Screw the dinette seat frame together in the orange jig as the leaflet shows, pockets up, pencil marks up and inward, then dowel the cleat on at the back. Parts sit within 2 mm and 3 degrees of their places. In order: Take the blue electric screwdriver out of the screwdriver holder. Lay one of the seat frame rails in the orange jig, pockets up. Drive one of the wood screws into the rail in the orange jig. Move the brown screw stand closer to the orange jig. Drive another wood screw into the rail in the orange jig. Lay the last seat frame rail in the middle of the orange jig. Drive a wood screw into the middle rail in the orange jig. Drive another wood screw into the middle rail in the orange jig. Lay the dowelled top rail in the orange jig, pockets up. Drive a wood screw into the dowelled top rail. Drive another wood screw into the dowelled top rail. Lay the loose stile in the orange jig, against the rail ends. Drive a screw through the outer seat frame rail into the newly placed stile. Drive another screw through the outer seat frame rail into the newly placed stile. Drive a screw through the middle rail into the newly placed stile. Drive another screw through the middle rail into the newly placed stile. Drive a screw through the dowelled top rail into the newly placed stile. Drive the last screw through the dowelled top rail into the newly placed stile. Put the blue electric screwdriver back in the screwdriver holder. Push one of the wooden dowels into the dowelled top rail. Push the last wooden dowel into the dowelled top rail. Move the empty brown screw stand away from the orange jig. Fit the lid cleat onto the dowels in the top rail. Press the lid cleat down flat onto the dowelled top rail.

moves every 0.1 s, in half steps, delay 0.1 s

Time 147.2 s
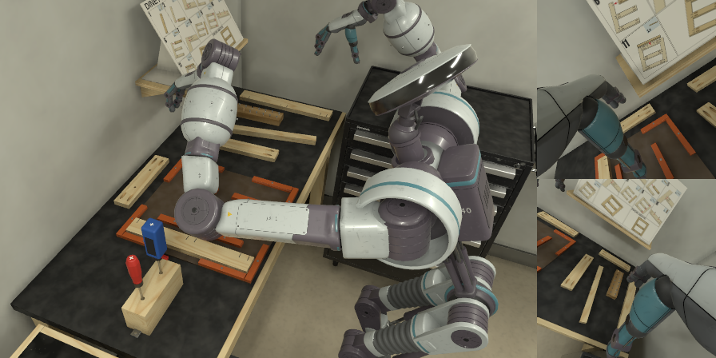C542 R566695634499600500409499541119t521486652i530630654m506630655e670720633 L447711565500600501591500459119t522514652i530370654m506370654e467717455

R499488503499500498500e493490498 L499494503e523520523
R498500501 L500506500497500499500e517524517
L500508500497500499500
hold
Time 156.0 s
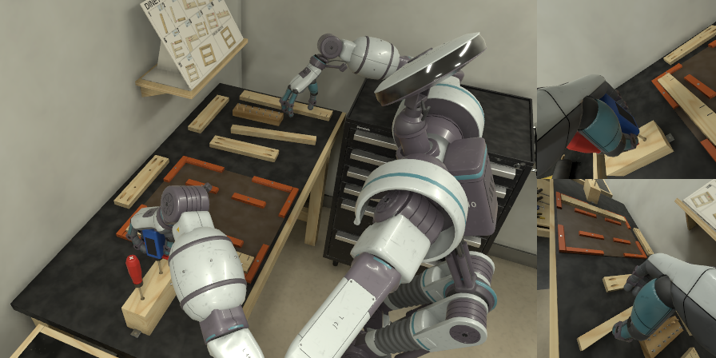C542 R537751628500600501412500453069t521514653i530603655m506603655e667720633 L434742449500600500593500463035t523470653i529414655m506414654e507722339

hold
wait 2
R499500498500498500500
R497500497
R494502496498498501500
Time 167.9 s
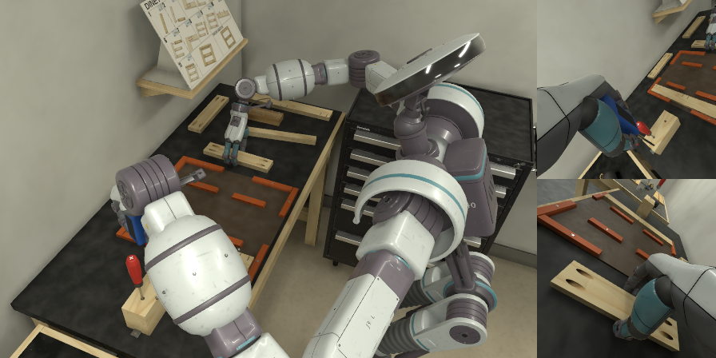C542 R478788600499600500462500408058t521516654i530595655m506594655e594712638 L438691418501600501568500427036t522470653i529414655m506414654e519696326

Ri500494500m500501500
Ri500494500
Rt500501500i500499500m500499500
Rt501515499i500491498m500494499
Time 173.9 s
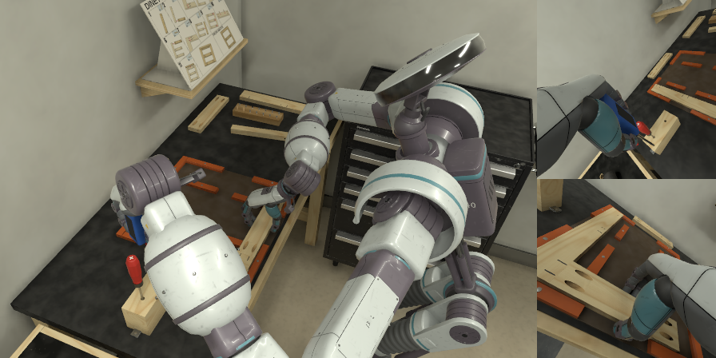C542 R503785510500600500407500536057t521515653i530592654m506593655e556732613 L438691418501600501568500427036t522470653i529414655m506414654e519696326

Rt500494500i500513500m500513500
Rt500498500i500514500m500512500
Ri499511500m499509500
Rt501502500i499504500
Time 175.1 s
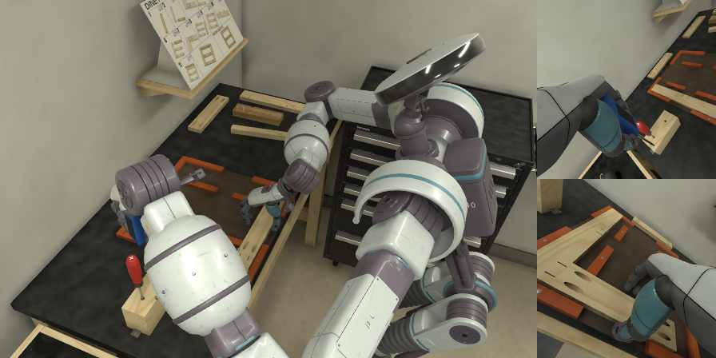C542 R503781510501600500407501536071t522513653i530603655m505605654e555730613 L438691418501600501568500427036t522470653i529414655m506414654e519696326

R498434507500498500500e491460510
R490448525500492500500e514458527
R480466550500486500500e544458546
R466484582499476498500e585456569
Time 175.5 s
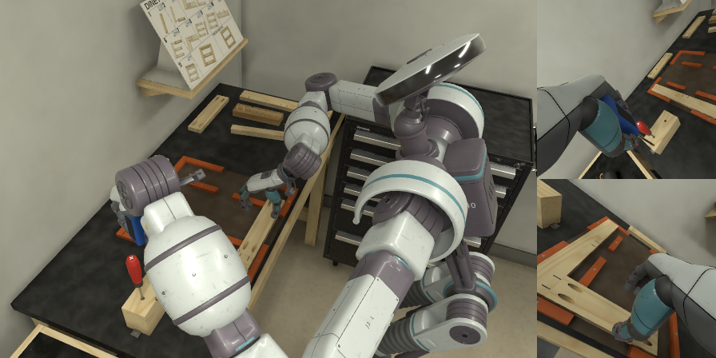C542 R500770515500600500405500531069t522513653i530603655m505603654e558722618 L438691418501600501568500427036t522470653i529414655m506414654e519696326

R456498607499468498500e614456580
R454506625498462501500e633456580 L503496501498500501500
R456506631499460503500e633458569
R462506635498460501500e627460556
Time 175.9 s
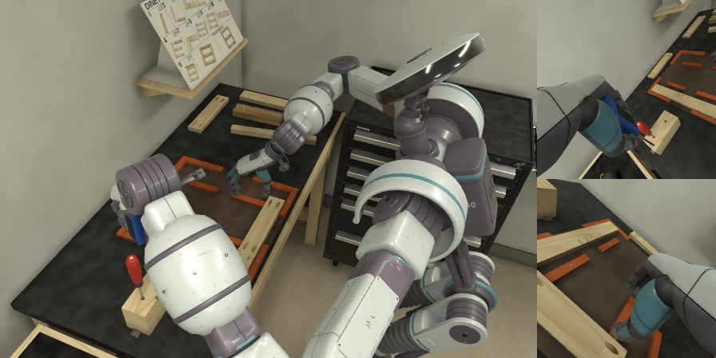C542 R491771539501600501400501506069t522513653i530603655m505603654e582713634 L438691418501600500568500427036t522470653i529414655m506414654e519696326

R467502637498460501500e616460543
R476502640498460501500e608460535 L500500500
R485500641497460503500
R498498641496460501500
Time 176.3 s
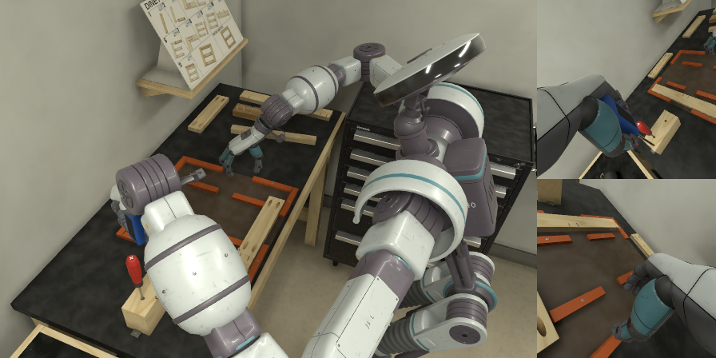C542 R485771567501600501403501477069t522513653i530603655m505603654e603704641 L438691418501600501568500427036t522470653i529414655m506414654e519696326

R510496639498462501500
R521490635498462501500
R529490634498464501500e560484506
R532490635500464500500e548488504
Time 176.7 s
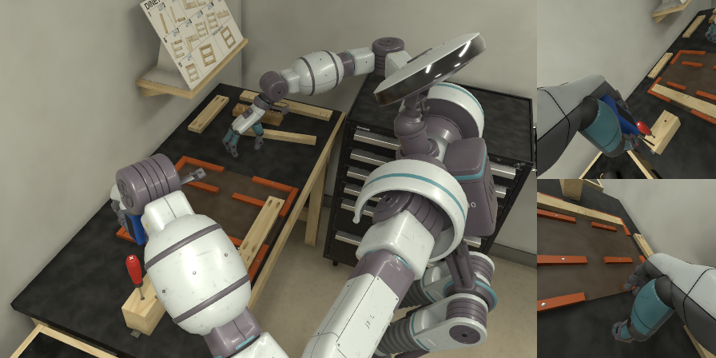C542 R489769599499600500414500449069t522513653i530603655m505603654e618701644 L438691418501600500568500427036t522470653i529414655m506414654e519696326

R528490637500464500500e530494502
R524492636499462498500
R522494639499462498500
R518494638499462498500
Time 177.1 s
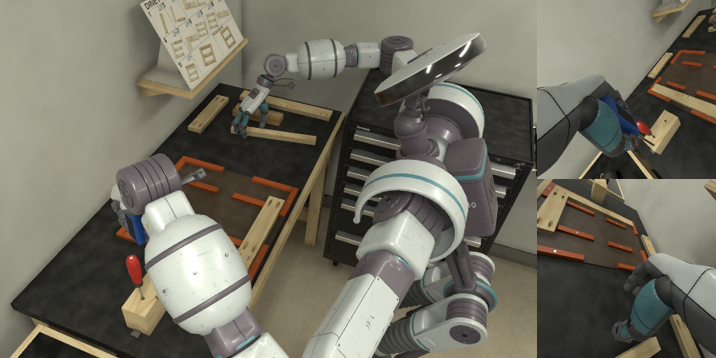C542 R493767624499600500429499430069t522513653i530603655m505603654e621701644 L438691418501600500568500427036t522470653i529414655m506414654e519696326

R516496639501462497500e454506497
R512496638501462497500e435502496
R509496637501462497500e423500492
R507504625503464497500e409504488
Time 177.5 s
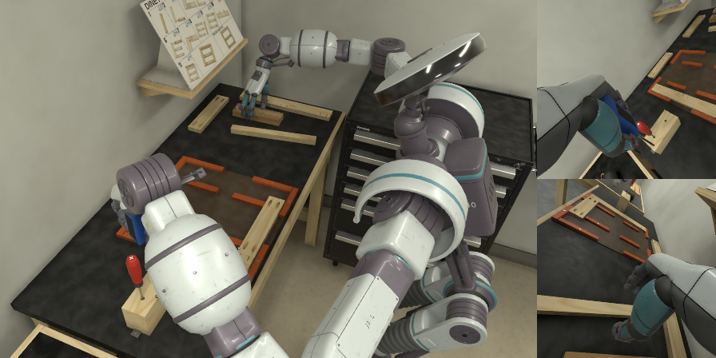C542 R495766656498600499453498412069t522513653i530603655m505603654e610702643 L438691418501600500568500427036t522470653i529414655m506414654e518696327

R504512611503470497500e405504483
R504530582503478497500
R503548554505484496500
R501556527
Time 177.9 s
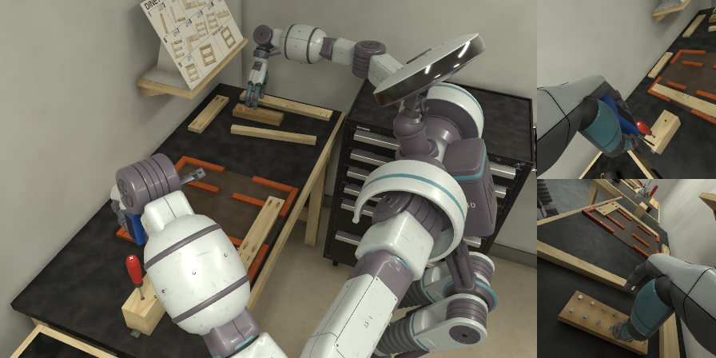C542 R496772671498600499466498406069t522513653i530603655m505603654e594705639 L438691418501600500568500427036t522470653i529414655m506414654e518697327

R500548511
R501530502
R502512499501500497500
hold
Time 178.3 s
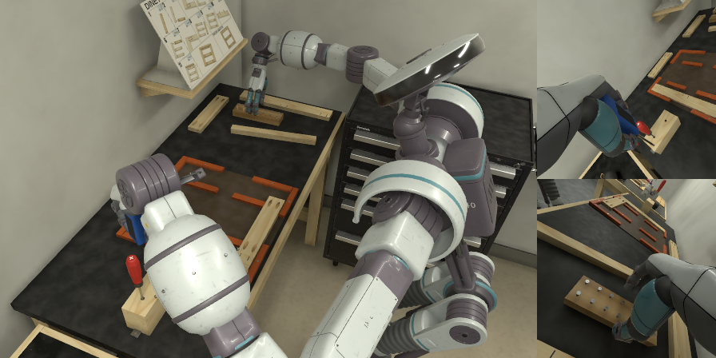C542 R496778672499600500467500406069t522513653i530603655m505603654e591708638 L438691418501600500568500427036t522470653i529414655m506414654e518697327

hold
R500520500
R500540500
R500548500
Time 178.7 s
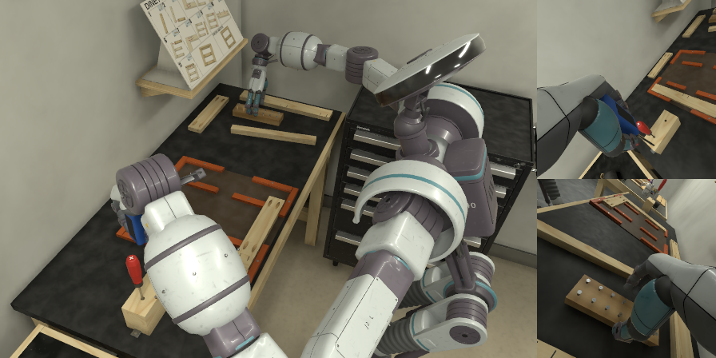C542 R496782672500600500467500406069t522513653i530603655m505603654e590709637 L438691418501600500568500427036t522470653i529414655m506414654e518697327

R500540500
R500522500
hold
R500500500
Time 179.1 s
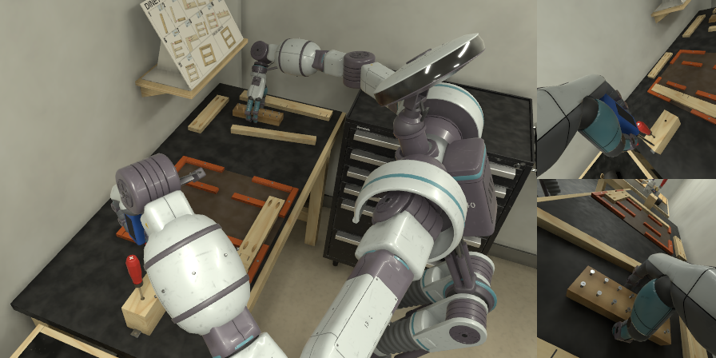C542 R496787672500600500467500406069t522513653i530603655m505603654e589712637 L438691418501600500568500427036t522470653i529414655m506414654e518697327

hold
Rt500502500i500498500m500499500
Rt500505500i500495500m500495500
Ri500495500
Rt500505500i500495500m500495500
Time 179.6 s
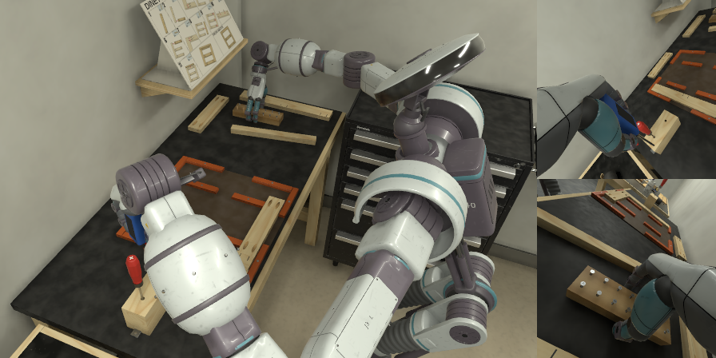C542 R496788672500600500467500406062t522516653i530599655m505599654e589712637 L438691418501600500568500427036t522470653i529414655m506414654e518697327

Rt500499500i500495500m500495500
Ri500495500m500495500
Ri500495500m500495500
Rt500507500m500499500
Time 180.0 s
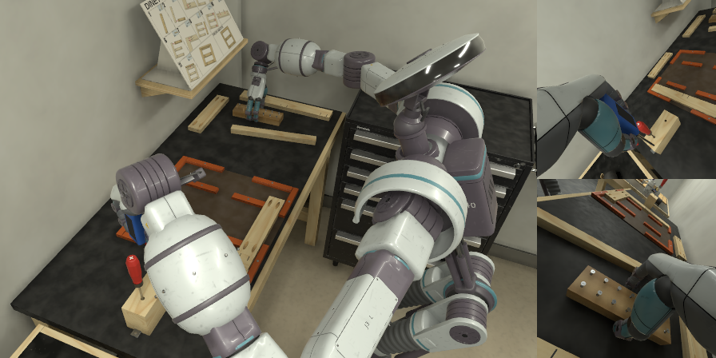C542 R496788672500600500467500406059t522516653i530594655m505595654e589712637 L438691418501600500568500427036t522470653i529414655m506414654e518697327

Rt501522497i500490498m500496499
Rt502535494i500482496m501492498
Rt503536492i500479495m501490497
Rt503537492i500476495m501487497
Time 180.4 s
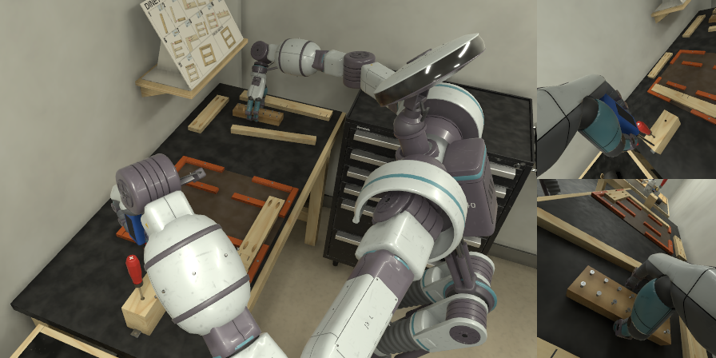C542 R496788672500600500467500406054t521519653i530593654m506594654e589712637 L438691418501600500568500427036t522470653i529414655m506414654e518697327

hold
hold
hold
R502476499e504482505
